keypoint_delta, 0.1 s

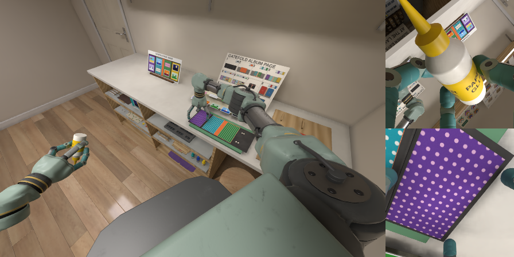R 41 581 628, 0 100 1, -80 0 60, 121, tips 0 -69 147, 59 34 147, -58 34 147. L -427 421 275, 6 29 95, -96 -25 14, 34, tips 0 35 147, 19 -9 145, -15 -12 144. Base. Head -29 49. Camera 612, 0 75 66, 100 0 0

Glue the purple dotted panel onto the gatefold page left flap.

R500500500504500498497499503t500499500i502501500m497501500 L500500500514503498486496502t500475491i497510497m505518493 B500500500
